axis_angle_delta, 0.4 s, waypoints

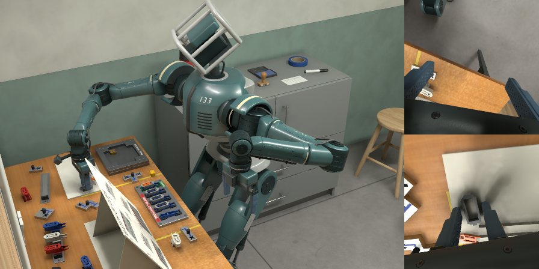R 508 -206 826, 0 1 -100, -11 -99 -1, 32. L 255 389 977, 0 0 -100, 0 100 0, 110. Base. Camera 1107 1306 1942, -53 -68 -50, -78 62 -2

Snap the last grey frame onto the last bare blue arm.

right position: 0.0 0.0 -0.5; rotation: 0.06 -0.99 0.12 0.1
left position: 0.0 0.0 0.0
